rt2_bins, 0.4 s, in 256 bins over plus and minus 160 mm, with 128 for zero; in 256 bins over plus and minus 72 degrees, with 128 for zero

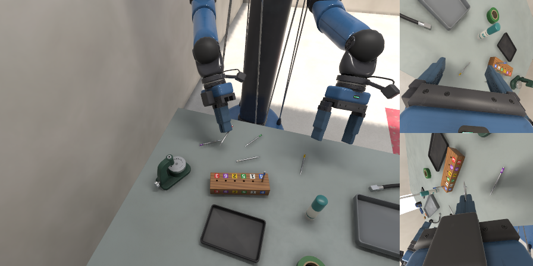R 509 44 82, 50 46 -73, -28 -72 -64, 3. L 462 320 115, 61 3 -79, 51 -77 37, 94. Camera 946 198 610, -56 -31 -76, -42 91 -6

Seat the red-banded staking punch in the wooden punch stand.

0 171 133 140 162 163 84 254 128 128 128 128 128 128 0
